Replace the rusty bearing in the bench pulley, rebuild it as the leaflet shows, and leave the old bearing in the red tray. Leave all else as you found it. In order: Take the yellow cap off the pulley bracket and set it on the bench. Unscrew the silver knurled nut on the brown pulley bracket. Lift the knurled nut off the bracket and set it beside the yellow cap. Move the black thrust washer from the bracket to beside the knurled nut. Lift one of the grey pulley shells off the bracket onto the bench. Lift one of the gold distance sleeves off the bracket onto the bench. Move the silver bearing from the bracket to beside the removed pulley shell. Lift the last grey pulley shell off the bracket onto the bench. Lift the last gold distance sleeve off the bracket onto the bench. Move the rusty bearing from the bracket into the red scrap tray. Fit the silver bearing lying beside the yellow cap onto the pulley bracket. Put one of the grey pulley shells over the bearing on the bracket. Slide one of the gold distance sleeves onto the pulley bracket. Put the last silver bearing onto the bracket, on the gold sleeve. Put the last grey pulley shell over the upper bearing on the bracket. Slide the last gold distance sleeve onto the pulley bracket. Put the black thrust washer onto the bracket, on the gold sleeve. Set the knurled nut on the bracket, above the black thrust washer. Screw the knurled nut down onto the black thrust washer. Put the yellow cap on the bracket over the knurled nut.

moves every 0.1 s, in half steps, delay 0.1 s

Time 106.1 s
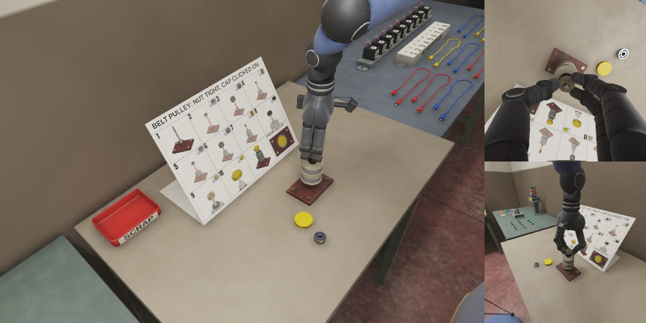C542 R539653419500600500477500403018t500479676i515519678m485519678e638539455

R500496497501400499500e502494496
R500496497501402499500
R500496494500402500500e503492494
R500496494500404500500
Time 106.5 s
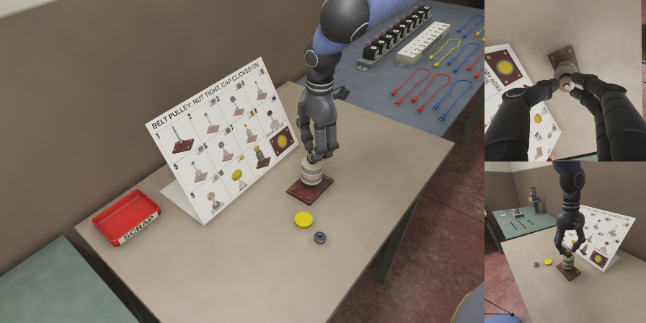C542 R539653419500600500548500412018t500479676i515519678m485519678e638537454

R500496494503402500500e502492496
R500496494503402500500
R500496494501402499500e502492496
R502496496500402500500
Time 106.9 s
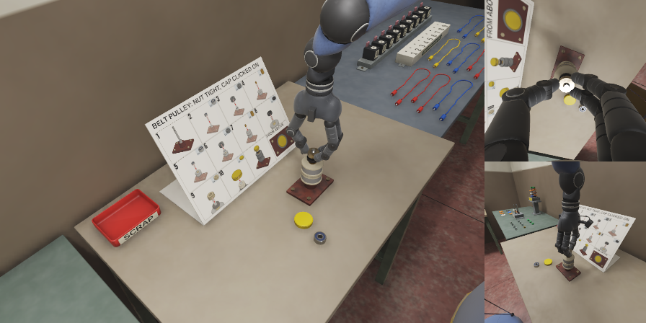C542 R538653418500600500593500464018t500479676i515519678m485519678e637535452

R502496496500400500500e506492495
R502494496501402501500
R503494494503402500500e503490494
R502494496501402499500
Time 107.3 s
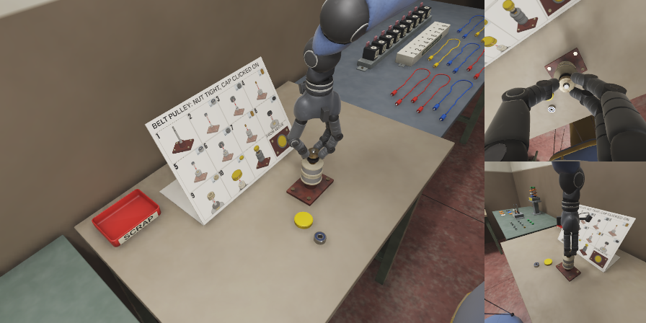C542 R538653418500600500594500534018t500479676i515519678m485519678e637532451

R502492496500402500500e505492493
R503492497500402500500e510492493
R504492496500412500500e507516510
R502494496500426500500e503530521
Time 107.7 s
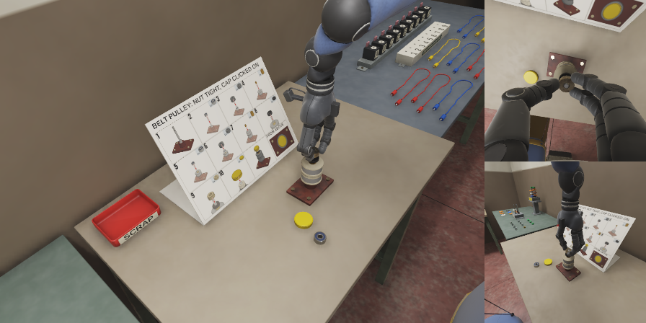C542 R539652418500600500548500588018t500479676i515519678m485519678e638530449

R501496499500450500500
hold
R502496496501494499500
hold
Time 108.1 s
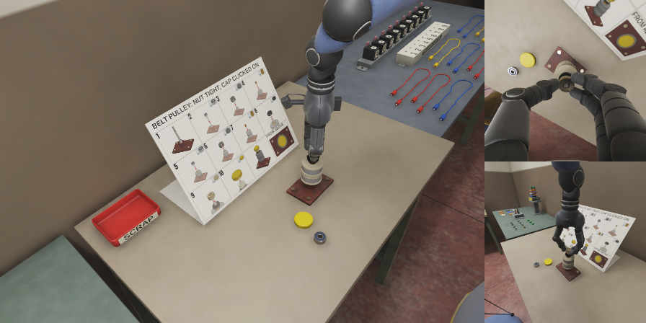C542 R539652418500600499513500599018t500479676i515519678m485519678e638533451

Rt500516494i500488495m500487495
Rt500515494
R500490497501502501500
R500480497t500518493i500487495m500486495
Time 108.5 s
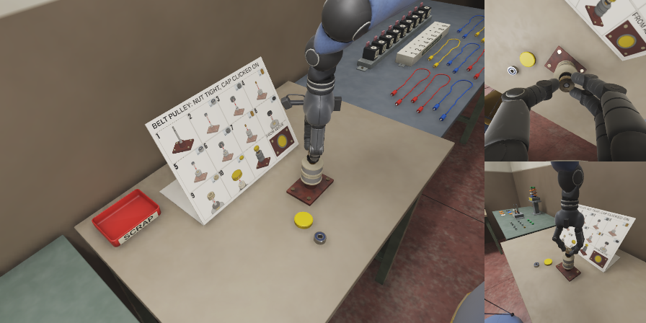C542 R539652417501600500512500599018t500479676i515520678m485519678e638533451

R500468497500510500500t500520492i500485495m500484494
R499460496500520500500t500516494i500489496m500487495
R493462490500536500500
R483466481500550500500t500518493i500487495m500486495
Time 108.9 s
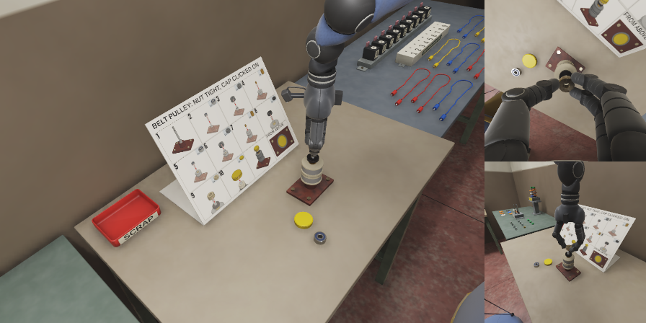C542 R539646417500600500519500598018t500479676i515519678m485519678e640531450

R466478469500562500500t500520492i500485494m500484494e465490491
R453488457500572500500t500522491i500483494m500482493e447490489
R449502449500580500500e435498494
R450512451499584501500e436506498
